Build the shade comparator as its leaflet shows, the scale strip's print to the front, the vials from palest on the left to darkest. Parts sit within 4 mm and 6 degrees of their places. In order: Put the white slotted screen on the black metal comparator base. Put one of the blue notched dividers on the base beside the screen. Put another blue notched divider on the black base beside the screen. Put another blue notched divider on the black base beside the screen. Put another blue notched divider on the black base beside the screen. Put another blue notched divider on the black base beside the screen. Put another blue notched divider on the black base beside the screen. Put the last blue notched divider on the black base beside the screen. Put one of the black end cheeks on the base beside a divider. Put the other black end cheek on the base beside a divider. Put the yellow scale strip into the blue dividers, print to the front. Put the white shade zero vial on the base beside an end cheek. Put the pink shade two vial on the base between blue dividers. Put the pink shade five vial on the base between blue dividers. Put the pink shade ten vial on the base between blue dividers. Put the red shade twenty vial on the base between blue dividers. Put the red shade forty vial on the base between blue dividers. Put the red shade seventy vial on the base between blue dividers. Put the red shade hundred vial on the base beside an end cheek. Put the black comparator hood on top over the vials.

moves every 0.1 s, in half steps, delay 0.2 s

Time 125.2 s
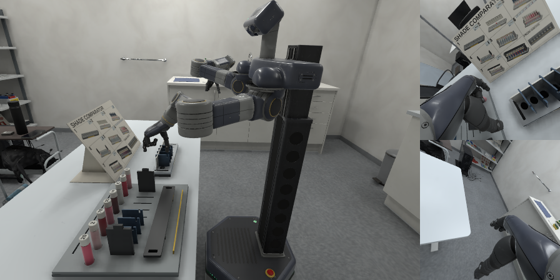C522 R511568660500600500422500563096t515488623i521606624m504606625r487607622l472604602e489523587 L450598459500600500600500503052t515499625i515407626m506456574r490460566l478461560e503538383

L497500398e585494446
L497498398e585492456
L497502398e581494464
L497502398502500500500e579498472
L497504398e571498480
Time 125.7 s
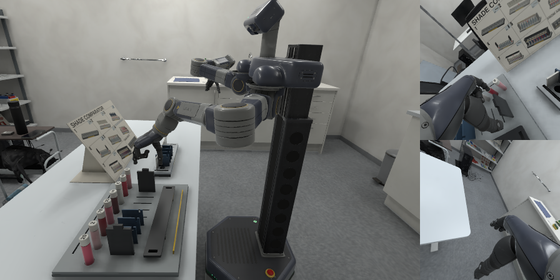C522 R512569659500600500422500563096t515488623i521606624m504606625r487607622l472604602e489524587 L449598431500600500600500503052t515499625i515407626m506456574r490460566l478461560e527536369

L497508398500500500500e558504488
L497508402e548502491
L496510408
L498514422
L500518438
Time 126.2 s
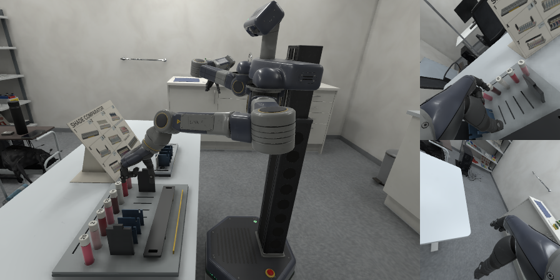C522 R511568659500600500422500563096t515488623i521606624m504606625r487607622l472604602e489523587 L448599403500600500600500502052t515499625i515407626m506456574r490460566l478461560e544537365

L499518460
L501516476
L502510490
hold
hold
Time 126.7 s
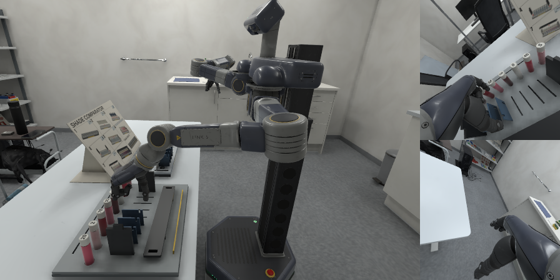C522 R511568659500600500422500563096t515488623i521606624m504606625r487607622l472604602e489523587 L447604390500600500600500502052t515499625i515407626m506456574r490460566l478461560e547541365

hold
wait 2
L500498500
hold
hold
L502498500
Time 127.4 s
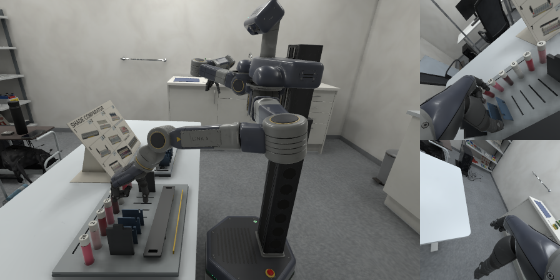C522 R511568659500600500422500563096t515488623i521606624m504606625r487607622l472604602e489523587 L447604391500600500600500502052t515499625i515407626m506456574r490460566l478461560e547541365

hold
L502500500
L502514500e496500500
L502530500
L504540500
L504542500
L502534500
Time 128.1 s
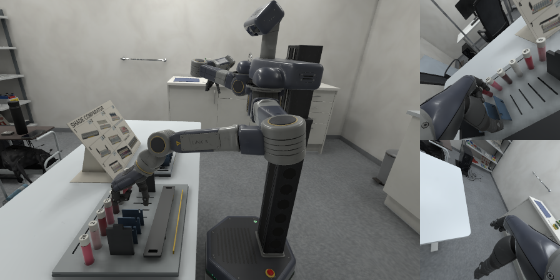C522 R511568659500600500422500563096t515488623i521606624m504606625r487607622l472604602e489523587 L447610391500600500600500502052t515499625i515407626m506456574r490460566l478461560e546543365

L502524500
L502512500
hold
L502500500
hold
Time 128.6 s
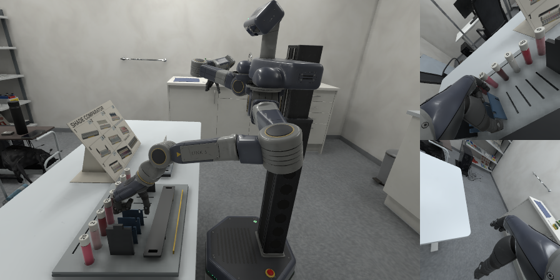C522 R511568659500600500422500563096t515488623i521606624m504606625r487607622l472604602e489523587 L447616391500600500600500502052t515499625i515407626m506456574r490460566l478461560e546547365

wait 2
Lt500493500i500507500
L504498500t500489500i500511500
Lt500489500i500511500
Lt500499500i500501500
Lt500494500i500507500m500500499r500499498l501499498
Lt500486499i501514499m500500497r500500497l501500497
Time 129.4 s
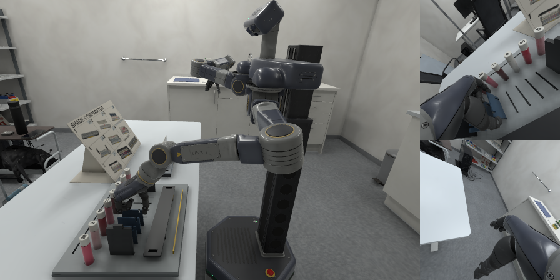C522 R511568659500600500422500563096t515488623i521606624m504606625r487607622l472604602e489523587 L448616391500600500600500502041t515492625i515415626m506456574r490460566l479461559e546547365

Lt500482498i501518498l501500497
Lt501483498m500500497r500500497l501500497
L502496500t501480498i501519498m500500497r500500497
L502484500m500500497l500500498
L502468500m500500497r500500497l500500498e500476498
L502450504
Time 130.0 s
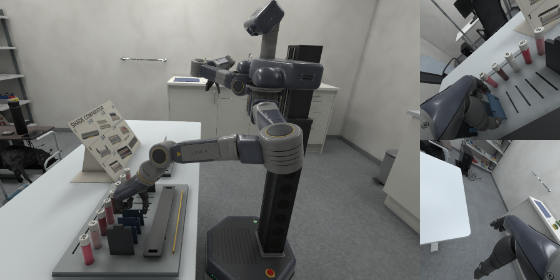C522 R511568659500600500422500563096t515488623i521606624m504606625r487607622l472604602e489523587 L448615391500600500600500502039t515490624i515417626m506456569r490460561l479461555e546546365

L502434512m500500497r500499497l500499498
L503424528
L503420546m500500497r500499498l500499498e488450502
L504426566e476448505
L506438580e468458507
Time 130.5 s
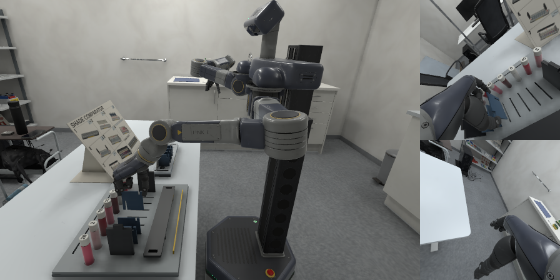C522 R511568659500600500422500563096t515488623i521606624m504606625r487607622l472604602e489523587 L448596397500600500600500502039t515490624i515417626m506456565r490459558l478460552e546535365

L506454592m500499499r500499499l500499499e452466513
L503466596e444470514
L505476600e435474520
L507484602r499498499e427498522
L505490602e417516528
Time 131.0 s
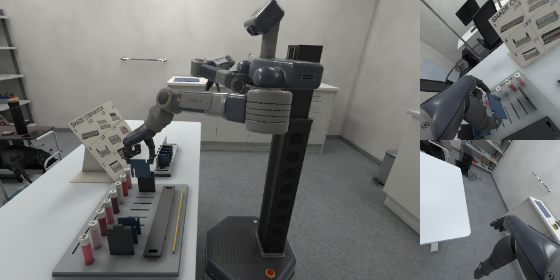C522 R511568659500600500422500563096t515488623i521606624m504606625r487607622l472604602e489523587 L449584422500600500600500503039t515490624i515417626m506455563r490458556l478459551e533525369

L505494602
L505498602
L505502602
L507506602e412492568
L507508602e416492576
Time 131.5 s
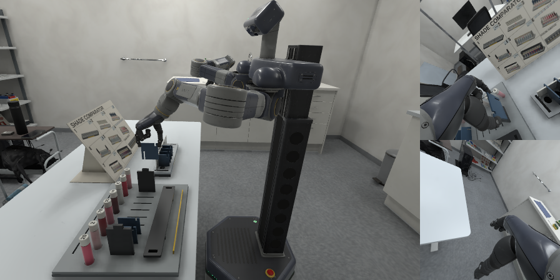C522 R511568659500600500422500563096t515488623i521606624m504606625r487607622l472604602e489523587 L449583451500600500600500503039t515490624i515417626m506455563r490457556l478458551e509527380

L505508602e422498582
L507510602e428506590
L505510600e435508594
L505512600e445506595
L507512600e453512601
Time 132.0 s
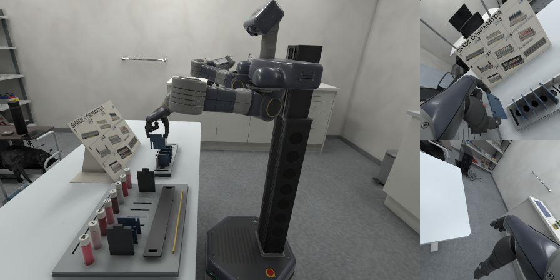C522 R511568660500600500422500563096t515488623i521606624m504606625r487607622l472604602e489523587 L450586481500600500600500503039t515490624i515417626m506455563r490457556l478458551e488526403

L507514600e461516601
L505516598e471514599
L506516592e481512598
L506516578
L506516560
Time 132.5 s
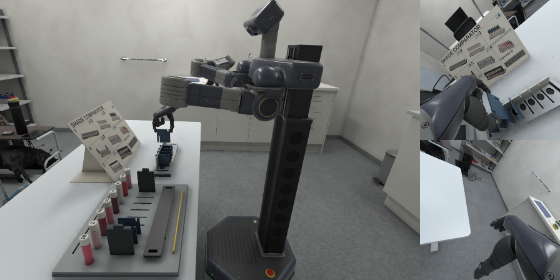C522 R511568660500600500422500563096t515488623i521606624m504606625r487607622l472604602e489524587 L451591509500600500600500503039t515490624i515417626m506455563r490457556l478458551e478530431

L505518538
L503518520
L502510508
hold
hold
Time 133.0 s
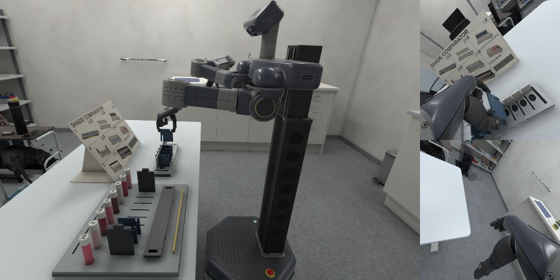C522 R511568660500600500422500563096t515488623i521606624m504606625r487607622l472604602e489523587 L452595519500600500600500503039t515490624i515417626m506455563r490457556l478458551e477534441

hold
hold
L502498496
hold
L502498496
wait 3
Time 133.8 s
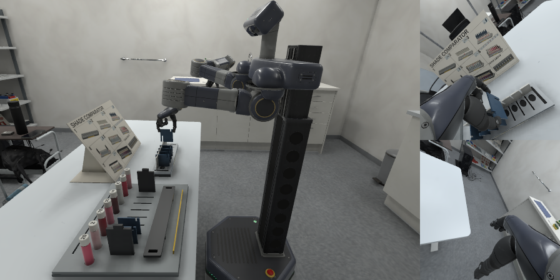C522 R511568660500600500422500563096t515488623i521606624m504606625r487607622l472604602e489523587 L452595519500600500600500502039t515490624i515417626m506455563r490457556l478458551e477534441

L502502500498500500500
L504508500
L504514500
L502518500
L502520498e500504506
L502520498
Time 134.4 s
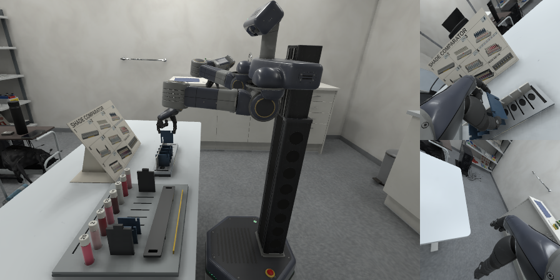C522 R511568660500600500422500563096t515488623i521606624m504606625r487607622l472604602e489523587 L452598519500600499600500502039t515490624i515417626m506455563r490457556l478458551e477535442

L502518498
L502516498
L502512498
L502510498
L502506498
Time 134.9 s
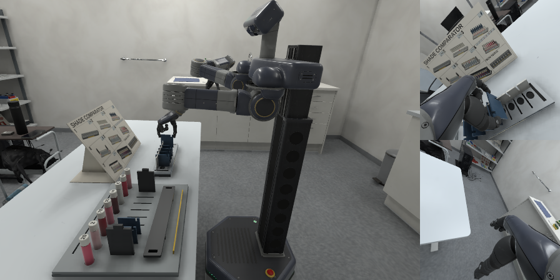C522 R511568660500600500422500563096t515488623i521606624m504606625r487607622l472604602e489523587 L452604519500600499600500502039t515490624i515417626m506455563r490457556l478458551e477537442

L502504498
L502504498
L502504498
L502504498
L502504498
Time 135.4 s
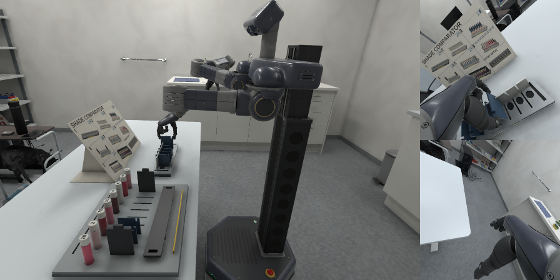C522 R511568660500600500422500563096t515488623i521606624m504606625r487607622l472604602e489523587 L452605519500600499600500502039t515490624i515417626m506455563r490457556l478458551e477538443

L502506498
L502504498
L502502498
hold
hold
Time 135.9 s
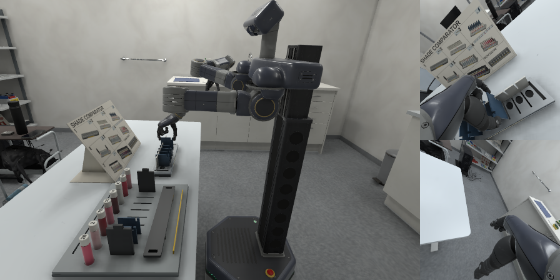C522 R511568660500600500422500563096t515488623i521606624m504606625r487607622l472604602e489523587 L452607519500600499600500502039t515490624i515417626m506455563r490457556l478458551e477539443

hold
L500500498
L500504498
L502508498
L502510498
L502510498
L502510498
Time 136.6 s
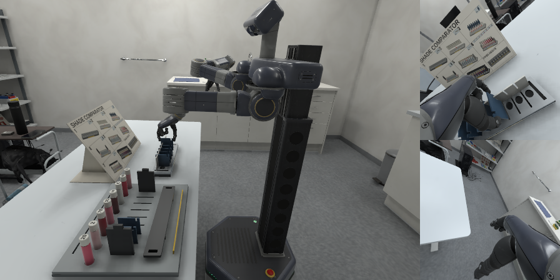C522 R511568660500600500422500563096t515488623i521606624m504606625r487607622l472604602e489523587 L452608519500600499600500502039t515490624i515417626m506455563r490457556l478458551e477540443

L502510498
L502506498
L502504498
L502504498
L502504498
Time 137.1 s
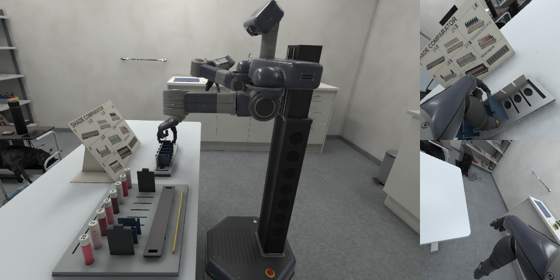C522 R511568660500600500422500563096t515488623i521606624m504606625r487607622l472604602e489523587 L452611519500600499600500502039t515490624i515417626m506455563r490457556l478458551e477542443

L502504498
L502506498
L502508498e500496502
L502508498e500496502
L500504498e500504502
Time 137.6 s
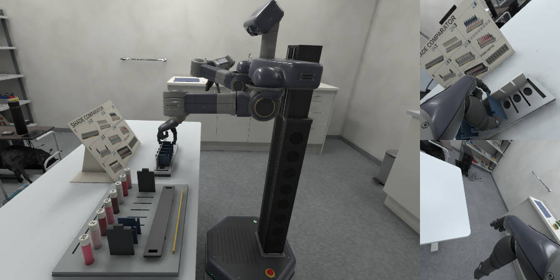C522 R511568660500600500422500563096t515488623i521606624m504606625r487607622l472604602e489523587 L452613519500600499600500502039t515490624i515417626m506455563r490457556l478458551e477542443

L500502498
L502500498
hold
hold
hold
